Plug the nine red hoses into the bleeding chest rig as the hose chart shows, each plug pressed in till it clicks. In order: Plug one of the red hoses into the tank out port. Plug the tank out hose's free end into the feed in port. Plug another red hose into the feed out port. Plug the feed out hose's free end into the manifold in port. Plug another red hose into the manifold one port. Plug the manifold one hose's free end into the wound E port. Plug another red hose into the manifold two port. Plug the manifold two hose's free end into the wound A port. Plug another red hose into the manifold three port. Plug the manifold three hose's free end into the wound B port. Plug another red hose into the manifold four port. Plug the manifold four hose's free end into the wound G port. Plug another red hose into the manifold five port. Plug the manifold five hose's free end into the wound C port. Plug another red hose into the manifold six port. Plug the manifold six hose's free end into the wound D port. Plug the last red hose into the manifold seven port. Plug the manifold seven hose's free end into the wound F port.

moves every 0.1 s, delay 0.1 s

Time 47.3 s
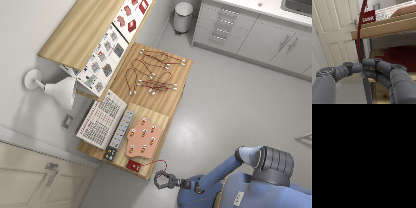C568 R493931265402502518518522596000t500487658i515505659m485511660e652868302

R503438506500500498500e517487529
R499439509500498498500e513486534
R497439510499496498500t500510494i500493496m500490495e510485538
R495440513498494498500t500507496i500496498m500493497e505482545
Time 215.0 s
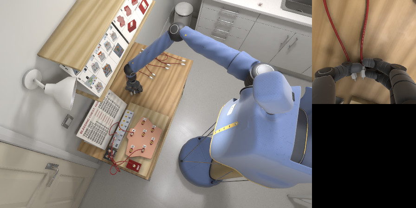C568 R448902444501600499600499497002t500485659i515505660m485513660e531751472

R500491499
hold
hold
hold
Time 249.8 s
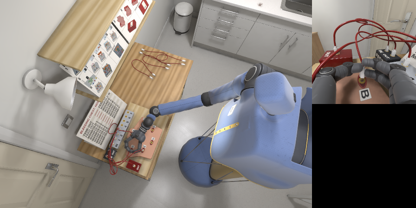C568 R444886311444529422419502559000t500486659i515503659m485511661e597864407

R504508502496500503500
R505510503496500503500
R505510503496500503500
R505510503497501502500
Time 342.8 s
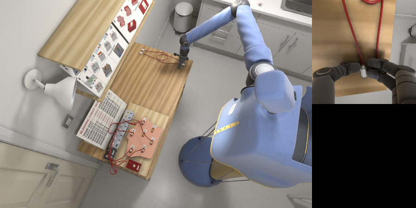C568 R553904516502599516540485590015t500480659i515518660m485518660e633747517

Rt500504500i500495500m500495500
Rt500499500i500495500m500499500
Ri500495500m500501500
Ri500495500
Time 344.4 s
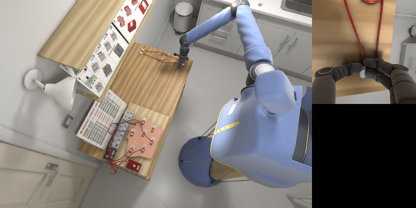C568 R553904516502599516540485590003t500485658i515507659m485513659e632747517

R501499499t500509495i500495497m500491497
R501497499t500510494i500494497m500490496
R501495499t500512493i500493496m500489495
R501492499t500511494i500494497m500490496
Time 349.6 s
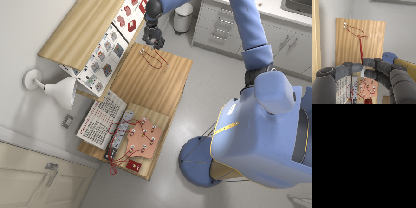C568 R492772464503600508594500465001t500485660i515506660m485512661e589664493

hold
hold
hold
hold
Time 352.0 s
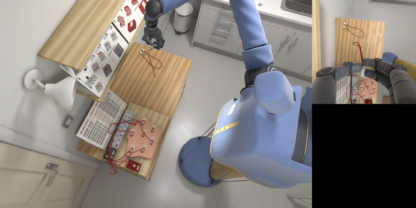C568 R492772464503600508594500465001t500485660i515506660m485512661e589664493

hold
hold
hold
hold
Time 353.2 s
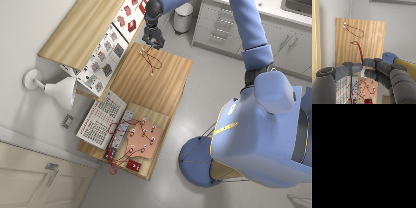C568 R492772464503600508594500465001t500485660i515506660m485512661e589664493

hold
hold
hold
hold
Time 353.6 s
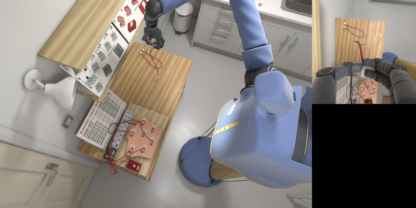C568 R492772464503600508594500465001t500485660i515506660m485512661e589664493

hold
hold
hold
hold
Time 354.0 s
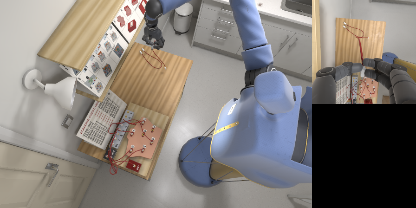C568 R492772464503600508594500465001t500485660i515506660m485512661e589664493

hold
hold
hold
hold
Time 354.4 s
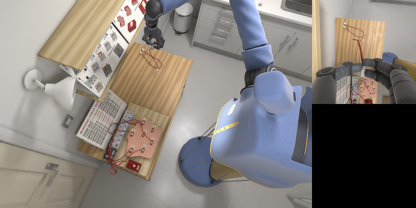C568 R492772464503600508594500465001t500485660i515506660m485512661e589664493

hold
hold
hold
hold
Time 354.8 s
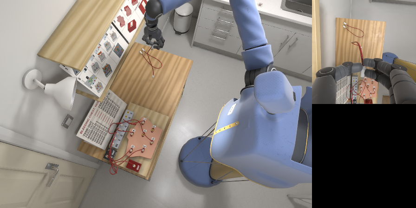C568 R492772464503600508594500465001t500485660i515506660m485512661e589664493

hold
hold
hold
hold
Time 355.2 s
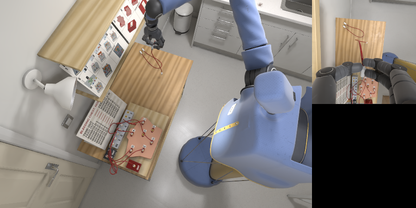C568 R492772464503600508594500465001t500485660i515506660m485512661e589664493

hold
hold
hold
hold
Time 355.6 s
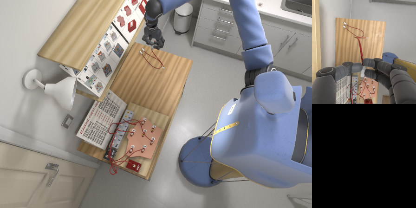C568 R492772464503600508594500465001t500485660i515506660m485512661e589664493

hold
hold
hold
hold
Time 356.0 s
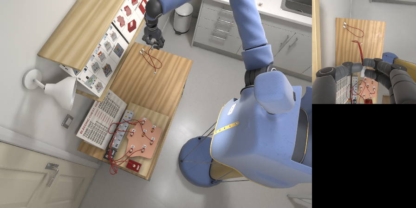C568 R492772464503600508594500465001t500485660i515506660m485512661e589664493

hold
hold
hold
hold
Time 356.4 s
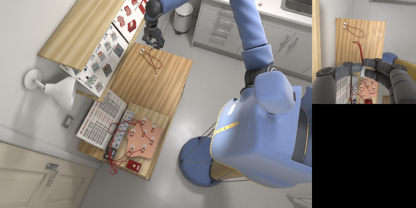C568 R492772464503600508594500465001t500485660i515506660m485512661e589664493

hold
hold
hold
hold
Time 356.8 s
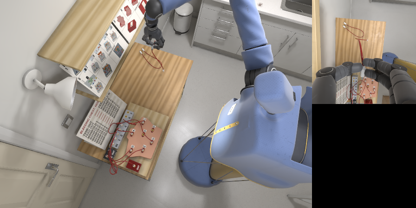C568 R492772464503600508594500465001t500485660i515506660m485512661e589664493

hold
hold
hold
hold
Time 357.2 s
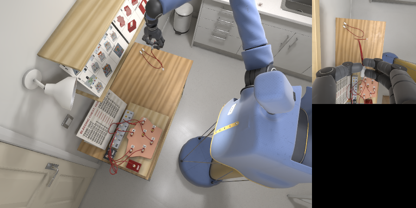C568 R492772464503600508594500465001t500485660i515506660m485512661e589664493

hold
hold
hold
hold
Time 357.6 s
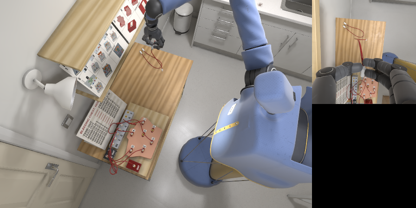C568 R492772464503600508594500465001t500485660i515506660m485512661e589664493

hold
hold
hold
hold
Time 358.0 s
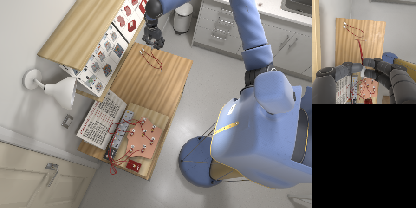C568 R492772464503600508594500465001t500485660i515506660m485512661e589664493

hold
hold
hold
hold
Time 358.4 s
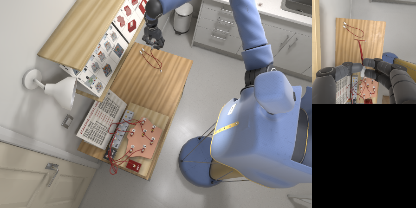C568 R492772464503600508594500465001t500485660i515506660m485512661e589664493

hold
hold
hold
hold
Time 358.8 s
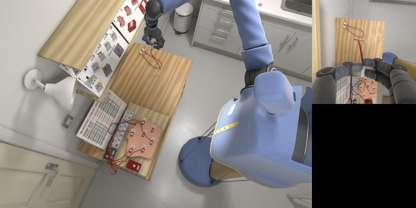C568 R492772464503600508594500465001t500485660i515506660m485512661e589664493

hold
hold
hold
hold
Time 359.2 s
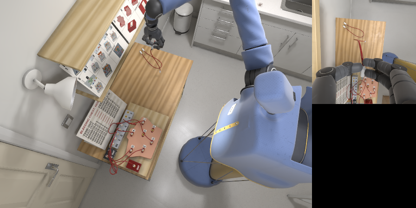C568 R492772464503600508594500465001t500485660i515506660m485512661e589664493

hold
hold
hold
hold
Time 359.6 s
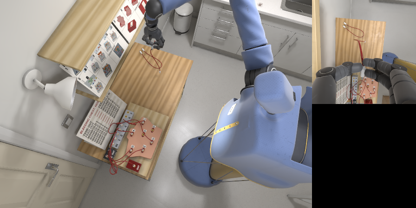C568 R492772464503600508594500465001t500485660i515506660m485512661e589664493

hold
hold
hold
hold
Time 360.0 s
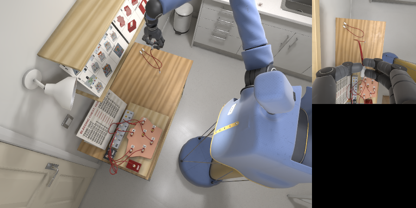C568 R492772464503600508594500465001t500485660i515506660m485512661e589664493

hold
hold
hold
R502498498500502501500e503500501
R502498498499505502500e508497501
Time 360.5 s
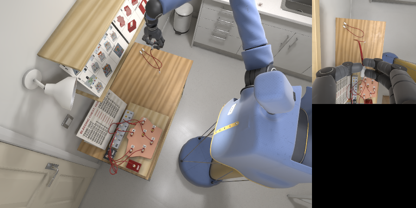C568 R492772464503600508594500465001t500485660i515506660m485512661e589664493

R503497499497509504500e514497504
R503497499496512506500
R504497500494516508500
R504497501493520508500e530520519
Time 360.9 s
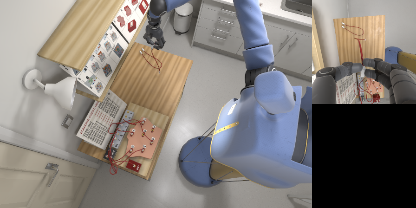C568 R492771464499600504588503453001t500485660i515506660m485512661e595663495

R504497502491523508500e533522519
R504497502490524508500t500510494i500495497m500491496e535533523
R504497503488526508500t500511493m500490495
R504497505487528507500t500512492i500494496m500489495
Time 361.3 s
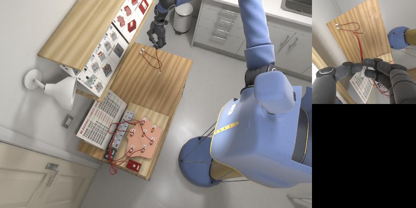C568 R494771465484598492563504423001t500485660i515505660m485512661e609673503

R503497507486529506500t500513491i500493495m500488494
R503497508485529506500t500514491i500492495m500487494
R502497509484529504500e535530512
R502498511484529503500e531527509
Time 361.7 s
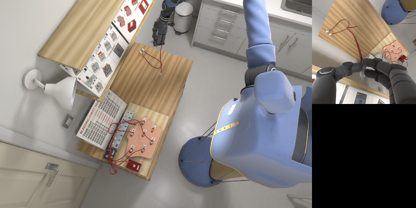C568 R494770469471594483529491405000t500485660i515504659m485512661e624688511

R501498513485528501500t500515490e527523507
R500499514485527500500
R499499515486526500500
R499499516486526499500
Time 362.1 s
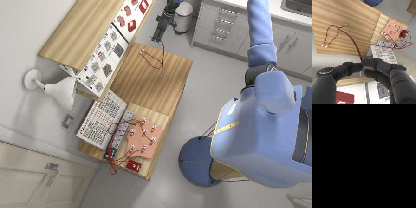C568 R494770476460588475483466408000t500486660i515504659m485512661e635697514

R498500516487526498500
R498501515487525498500
R497502514487525498500e511511501
R497504513488525497500
